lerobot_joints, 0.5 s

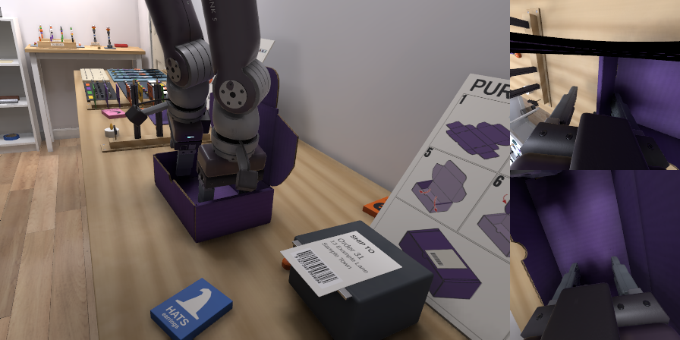R joints -3 69 -8 106 48 17 -133, 460 -117 17, 0 22 -97, 100 0 0, 59. L joints -32 65 1 93 -38 42 61, 433 63 49, 3 47 -88, -7 -88 -47, 64. Torso joints 816. Base. Camera 267 -589 318, 42 81 -40, 90 -44 6
{"right_j1.pos": -3.2, "right_j2.pos": 69.0, "right_j3.pos": -7.7, "right_j4.pos": 105.6, "right_j5.pos": 47.5, "right_j6.pos": 17.5, "right_j7.pos": -132.7, "right_grip.pos": 63, "left_j1.pos": -32.2, "left_j2.pos": 65.3, "left_j3.pos": 0.9, "left_j4.pos": 93.1, "left_j5.pos": -38.1, "left_j6.pos": 41.7, "left_j7.pos": 61.1, "left_grip.pos": 68, "t1.pos": 815.6, "forward.pos": 0.0, "left.pos": 0.0, "turn_left.pos": 0.0}

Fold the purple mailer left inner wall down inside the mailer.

{"right_j1.pos": -3.3, "right_j2.pos": 70.9, "right_j3.pos": -6.9, "right_j4.pos": 104.6, "right_j5.pos": 50.6, "right_j6.pos": 17.1, "right_j7.pos": -135.8, "right_grip.pos": 64, "left_j1.pos": -36.8, "left_j2.pos": 63.5, "left_j3.pos": 3.2, "left_j4.pos": 95.8, "left_j5.pos": -55.5, "left_j6.pos": 44.1, "left_j7.pos": 59.8, "left_grip.pos": 85, "t1.pos": 814.4, "forward.pos": -0.1, "left.pos": -0.1, "turn_left.pos": 0.0}
